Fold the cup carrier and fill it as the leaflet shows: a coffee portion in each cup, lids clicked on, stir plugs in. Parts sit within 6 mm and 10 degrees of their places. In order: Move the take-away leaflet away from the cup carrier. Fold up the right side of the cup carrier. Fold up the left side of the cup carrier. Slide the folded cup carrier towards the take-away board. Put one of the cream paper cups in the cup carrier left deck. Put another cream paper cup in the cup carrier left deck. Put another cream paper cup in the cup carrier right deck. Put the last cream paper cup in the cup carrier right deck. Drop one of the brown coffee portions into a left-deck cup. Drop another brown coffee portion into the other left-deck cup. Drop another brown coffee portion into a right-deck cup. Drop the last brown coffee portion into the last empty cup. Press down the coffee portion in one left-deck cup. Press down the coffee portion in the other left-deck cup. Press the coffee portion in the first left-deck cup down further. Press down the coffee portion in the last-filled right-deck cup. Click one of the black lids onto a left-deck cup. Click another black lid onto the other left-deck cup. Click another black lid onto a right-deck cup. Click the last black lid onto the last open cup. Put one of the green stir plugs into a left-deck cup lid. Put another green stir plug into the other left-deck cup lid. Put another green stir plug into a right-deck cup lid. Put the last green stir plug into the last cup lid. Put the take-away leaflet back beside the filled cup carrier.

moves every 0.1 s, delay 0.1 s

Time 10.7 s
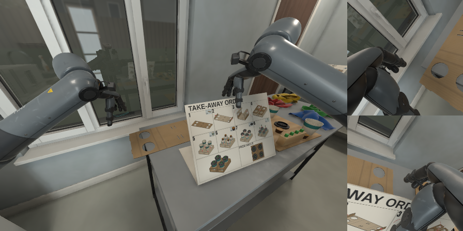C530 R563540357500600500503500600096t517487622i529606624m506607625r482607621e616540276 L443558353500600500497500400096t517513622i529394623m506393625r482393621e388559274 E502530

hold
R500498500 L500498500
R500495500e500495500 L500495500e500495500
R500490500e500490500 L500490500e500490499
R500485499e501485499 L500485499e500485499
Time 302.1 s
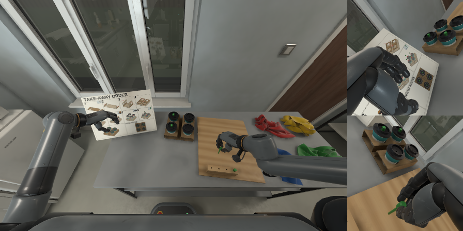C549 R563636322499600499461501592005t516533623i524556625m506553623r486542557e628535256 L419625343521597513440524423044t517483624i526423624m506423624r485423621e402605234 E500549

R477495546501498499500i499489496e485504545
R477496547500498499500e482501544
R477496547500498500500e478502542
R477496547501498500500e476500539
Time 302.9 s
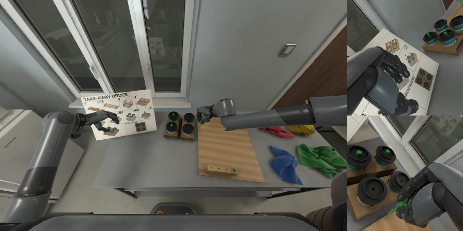C549 R544633361500600499456501590004t516534623i524556625m506553623r486542557e610535288 L419625343521597513440524423044t517483624i526423624m506423624r485423621e402605234 E500549

R478497546500498500500
R479499543
R485507531501499500500
R492514517
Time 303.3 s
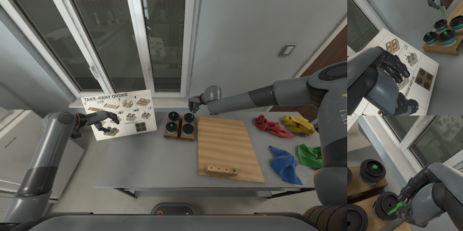C549 R533632381499600498453501588004t516534623i524556625m506553623r486542557e592533302 L419626343521597513440524423044t517483624i526423624m506423624r485423621e402605234 E500549

R499512506
Rt503511497i499490496m500498499
Rt503508498i499491497m500499500
hold
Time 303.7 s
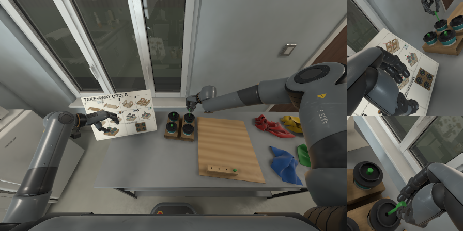C549 R531636386499600499453501588004t516533623i524556625m506553623r486542557e587537305 L419625343521597513440524423044t517483624i526423624m506423624r485423621e402605234 E500549

R499501500501500500500
R500505500503500502500
R502508500504500504500
R504510500503500503500t502510497i499491496m500499499
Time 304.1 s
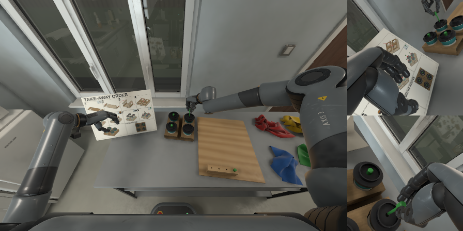C549 R532637386498600502453497588005t517533623i524556625m506553624r486542557e592542303 L419626343522597513441524423044t517483624i526423624m506423624r485423621e403605234 E500549

R503512500
R501516500
R499520500t502509498
R498522500
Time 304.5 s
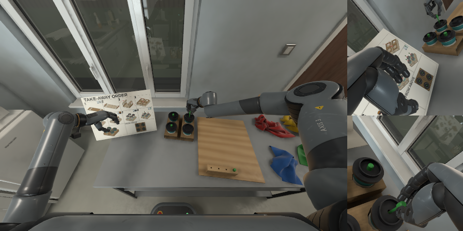C549 R532643386496600504453495588005t517533623i524556625m506553623r486542557e592550303 L419625343521597513440524423044t517483624i526423624m506423624r485423621e402605234 E500549

R500520500
R501511500
hold
R500500499
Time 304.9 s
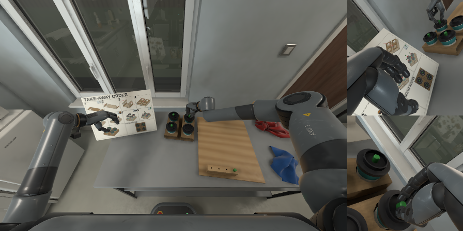C549 R532650386496600504453495588005t517533624i524556625m506553623r486542557e591555303 L419626343521597513440524423044t517483624i526423624m506423624r485423621e402605234 E500549

hold
Rt501507498i499493498
Rt500502499i500498499m500499500
R500499500t500499500i500501500m500501500
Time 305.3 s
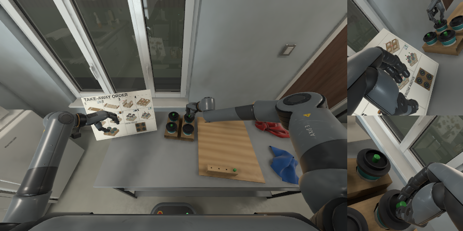C549 R532650386496600504453495588005t517533624i524556625m506553623r486542557e592555303 L419626343521597513440524423044t517483624i526423624m506423624r485423621e403605234 E500549

Rt500499500i500501500m500502500
R500499500t500498500i500502500m500503500
Rt500498500i500502500m500503500
R501498499t500495500i501507499m500507500r500499502
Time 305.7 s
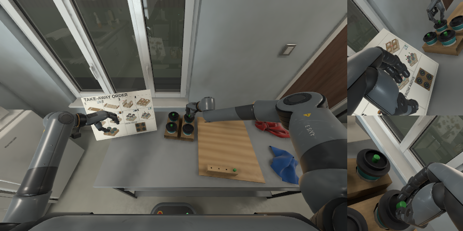C549 R532650386496600504453495588010t516530624i525559625m506555623r486542557e591555303 L419626343521597513440524423044t517483624i526423624m506423624r485423621e403605234 E500549

R504490495t501497500m500508501r500499505
R508483488500501500500t501500500r500499505e515485494
R516488473499503500500i500501500r500499506e527489485
R524497459499504500500m500502500r500499505e539498472
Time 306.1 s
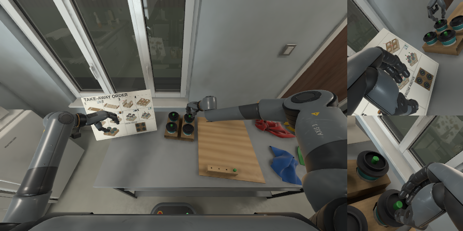C549 R534646383496600504453495588019t517528624i525565624m506563624r487541561e595551301 L419626343521597513440524423044t517483624i526423624m506423624r485423621e403605234 E500549

R528501453499504500500m500501500r500499504e541502466
R529502453499504499500e536500466
R528503453499504499500e532499465
R527502454499504500500e528496465
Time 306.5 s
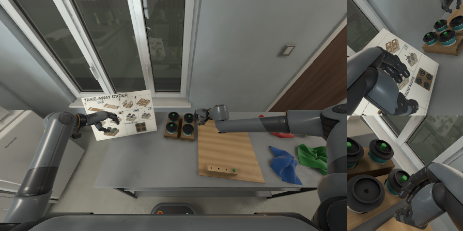C549 R545645365497600503459496591019t517529624i525564624m506564624r487540566e612551288 L419626343521597513440524423044t517483624i526423624m506423624r485423621e402605234 E500549

R527503454499504500500
R528503453499504500500
R528503453498504500500
R528503453498504500500
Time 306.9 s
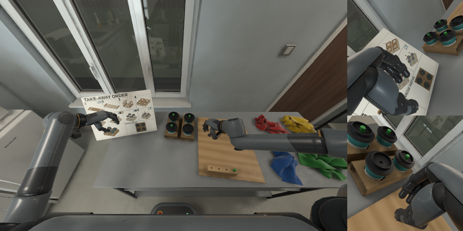C549 R559646342498600503466497594019t517529624i525564624m506564624r487540566e626548266 L419626343522597513440524423044t517483624i526423624m506423624r485423621e403605234 E500549

R528503453499504499500
R528502454499504499500
R528502454499504500500
R528502454499504500500
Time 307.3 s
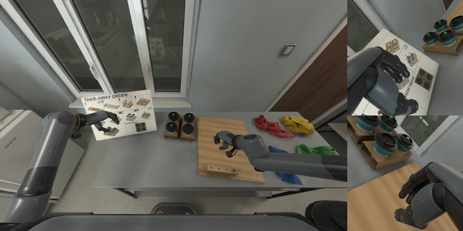C549 R570647324499600502471498596019t517529624i525564624m506564624r487540566e630543253 L419626343521597513440524423044t517483624i526423624m506423624r485423621e402605234 E500549

R527503454498504500500
R527503456498504500500
R522502463499504500500
R516502473
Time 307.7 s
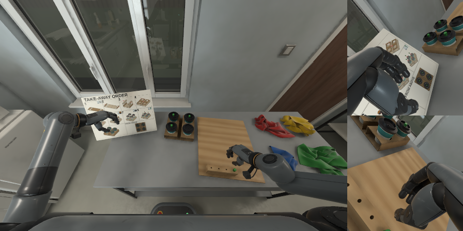C549 R582648304500600501477499597019t517529624i525564624m506564624r487540566e630533240 L419626343521597513440524423044t517483624i526423624m506423624r485423621e402605234 E500549

R509502486499501500500
hold
R501500501
hold
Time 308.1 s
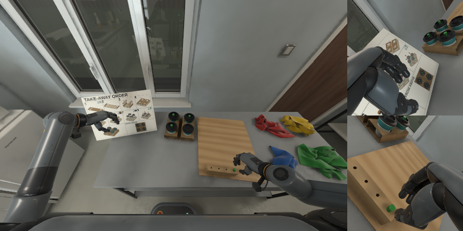C549 R587648296500600500480499598019t517529624i525564624m506564624r487540566e630529237 L419626343521597513440524423044t517483624i526423624m506423624r485423621e403605234 E500549

hold
hold
R497510499t500496500i500504500m500504500
R495520499500500499500
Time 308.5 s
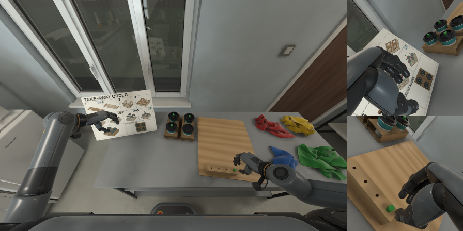C549 R586650296500600500480500598020t517528624i525565624m506565624r487540566e630531238 L419626343521597514440524423044t517483624i526423624m506423624r485423621e403605234 E500549

R496521500
R499518500
R500511499
hold
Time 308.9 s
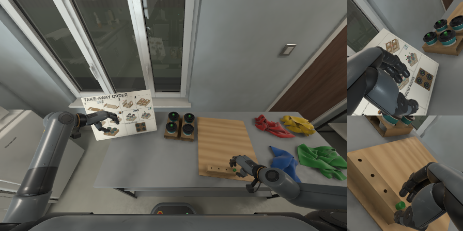C549 R585658296500600500480500598026t517525624i525568624m506568624r487540566e631538240 L419626343521597513440524423044t517483624i526423624m506423624r485423621e402605234 E500549

hold
Rt500504500i500498500m500498500
Rt500506500i500496500m500496500
Rm500496500
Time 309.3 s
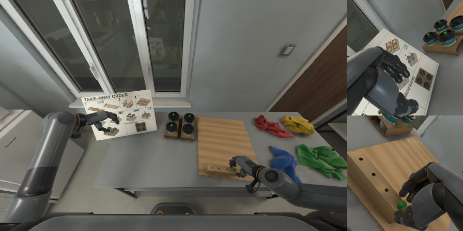C549 R585658296500600500480500598024t517527624i525567624m506567624r487540566e631538240 L419626343521597513440524423044t517483624i526423624m506423624r485423621e403605234 E500549

Rt500505500i500496500m500496500
Rt500504500i500496500m500496500
Rt500504500i500496500m500496500
Rt500504500i500496500m500496500
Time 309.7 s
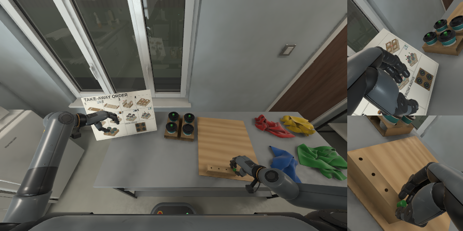C549 R585658296500600500480500598012t517533624i525562624m506562624r487540566e631538240 L419626343521597513440524423044t517483624i526423624m506423624r485423621e403605234 E500549

Rt500504500i500496500m500496500
Rt500499500i500500501m500496500
Ri500501500m500495500
Rm500495500
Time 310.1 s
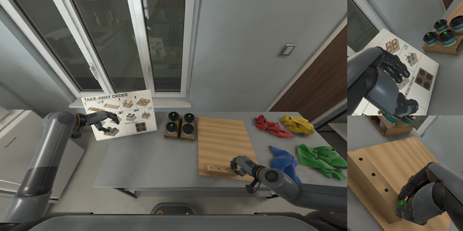C549 R585658296500600500480500598008t517534624i525561625m506557624r487540566e631538240 L419626343521597513440524423044t517483624i526423624m506423624r485423621e403605234 E500549

Rt500502500i500498500m500500499
Rt500507498i500496499m500500499
Rt500509498i500495499m500499499r500500497
Rm500497499
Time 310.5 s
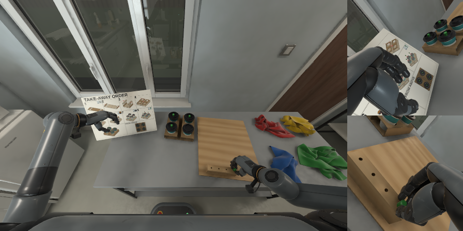C549 R585658296500600500480500598006t517535624i525559625m506556624r487540566e631538240 L419626343521597513440524423044t517483624i526423624m506423624r485423621e403605234 E500549

Rt501508497i500495498m500496498r500500497
Rt501510497i500494498r500500497
Rm500496498r500500497
Rr500500497
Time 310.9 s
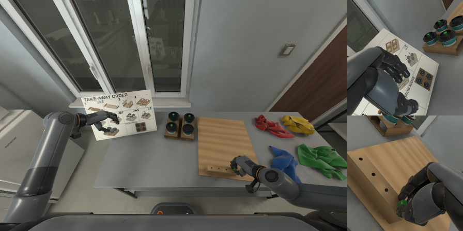C549 R585658296500600500480500598005t516536623i525559625m506555624r487540562e631538240 L419626343521597513440524423044t517483624i526423624m506423624r485423621e403605234 E500549

R500497500t502510497r500500497
R500486500i499494498
R499472501t502511497m500496498r500501498
R494461506500499500500i499493498
